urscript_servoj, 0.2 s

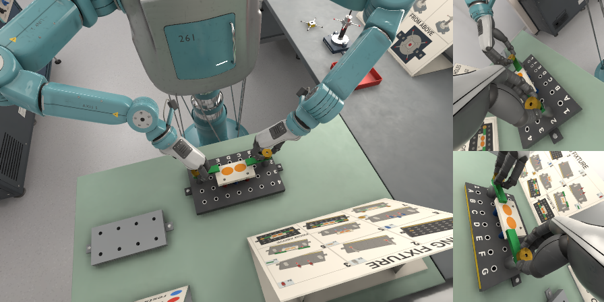R joints 97 44 -115 119 44 -43 58, 452 -108 90, 0 0 -100, 77 64 0, 21, tips 14 29 124, 24 64 125, 6 65 125. L joints 95 40 -110 98 114 -40 -48, 453 102 89, 0 1 -100, 1 100 1, 20, tips 16 -28 124, 25 -63 126, 6 -64 125. Torso joints 307. Base. Camera 777 -79 719, -50 9 -86, 26 97 -4
servoj([1.6999, 0.7659, -2.0103, 2.0794, 0.7761, -0.7437, 1.0044]) # right
rq_move(200) # right
set_thumb([0.014, 0.029, 0.124]) # right
set_index([0.024, 0.064, 0.125]) # right
set_middle([0.006, 0.065, 0.125]) # right
servoj([1.6623, 0.6942, -1.9249, 1.7107, 1.9889, -0.6996, -0.8462]) # left
rq_move(201) # left
set_thumb([0.016, -0.028, 0.124]) # left
set_index([0.025, -0.063, 0.126]) # left
set_middle([0.006, -0.064, 0.125]) # left
set_torso([0.307])
set_base([0.000, 0.000, 0.0000])

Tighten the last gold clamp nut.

servoj([1.5984, 0.7017, -1.9013, 2.1430, 0.6170, -1.1287, 1.4605]) # right
rq_move(240) # right
set_thumb([0.017, 0.052, 0.116]) # right
set_index([0.022, 0.054, 0.121]) # right
set_middle([0.005, 0.053, 0.120]) # right
servoj([1.5813, 0.5904, -1.7959, 1.4984, 2.1455, -1.0383, -1.3393]) # left
rq_move(240) # left
set_thumb([0.017, -0.051, 0.117]) # left
set_index([0.022, -0.050, 0.122]) # left
set_middle([0.006, -0.055, 0.121]) # left
set_base([0.000, 0.000, -0.0001])
